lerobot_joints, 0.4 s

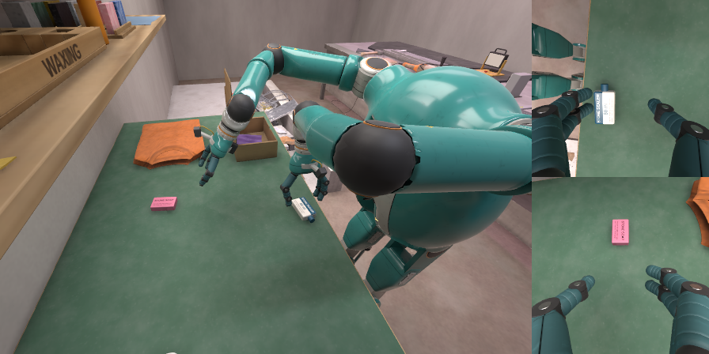R joints 97 57 -84 102 -118 70 -10, 593 -164 132, 52 -6 -85, -11 -99 0, 70, tips 0 -44 145, 12 43 146, -12 42 147. L joints 110 30 -87 112 -82 83 109, 324 -9 112, -2 15 -99, 99 12 0, 76, tips 0 47 146, 12 -46 147, -12 -45 146. Torso joints 466. Base. Camera 555 460 585, -19 -76 -62, -97 23 1
{"right_j1.pos": 97.3, "right_j2.pos": 57.4, "right_j3.pos": -84.2, "right_j4.pos": 102.1, "right_j5.pos": -117.6, "right_j6.pos": 70.1, "right_j7.pos": -10.2, "right_grip.pos": 55, "right_thumb_x.pos": 0.0, "right_thumb_y.pos": -44.1, "right_thumb_z.pos": 145.2, "right_index_x.pos": 11.5, "right_index_y.pos": 42.5, "right_index_z.pos": 146.4, "right_middle_x.pos": -11.5, "right_middle_y.pos": 42.5, "right_middle_z.pos": 146.6, "left_j1.pos": 110.2, "left_j2.pos": 30.3, "left_j3.pos": -86.8, "left_j4.pos": 111.5, "left_j5.pos": -81.6, "left_j6.pos": 83.4, "left_j7.pos": 109.0, "left_grip.pos": 60, "left_thumb_x.pos": 0.0, "left_thumb_y.pos": 47.1, "left_thumb_z.pos": 145.5, "left_index_x.pos": 11.5, "left_index_y.pos": -46.0, "left_index_z.pos": 146.7, "left_middle_x.pos": -11.5, "left_middle_y.pos": -45.5, "left_middle_z.pos": 146.5, "t1.pos": 466.3, "forward.pos": 0.0, "left.pos": 0.0, "turn_left.pos": 0.0}

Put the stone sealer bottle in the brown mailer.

{"right_j1.pos": 94.2, "right_j2.pos": 47.2, "right_j3.pos": -86.2, "right_j4.pos": 80.6, "right_j5.pos": -123.5, "right_j6.pos": 60.1, "right_j7.pos": -14.9, "right_grip.pos": 56, "right_thumb_x.pos": 0.0, "right_thumb_y.pos": -44.4, "right_thumb_z.pos": 145.2, "right_index_x.pos": 11.5, "right_index_y.pos": 42.9, "right_index_z.pos": 146.4, "right_middle_x.pos": -11.5, "right_middle_y.pos": 42.8, "right_middle_z.pos": 146.7, "left_j1.pos": 110.8, "left_j2.pos": 21.5, "left_j3.pos": -87.2, "left_j4.pos": 106.2, "left_j5.pos": -81.9, "left_j6.pos": 83.5, "left_j7.pos": 112.4, "left_grip.pos": 61, "left_thumb_x.pos": 0.0, "left_thumb_y.pos": 47.4, "left_thumb_z.pos": 145.5, "left_index_x.pos": 11.5, "left_index_y.pos": -46.3, "left_index_z.pos": 146.7, "left_middle_x.pos": -11.5, "left_middle_y.pos": -45.7, "left_middle_z.pos": 146.4, "t1.pos": 467.0, "forward.pos": 0.0, "left.pos": -0.1, "turn_left.pos": 0.0}
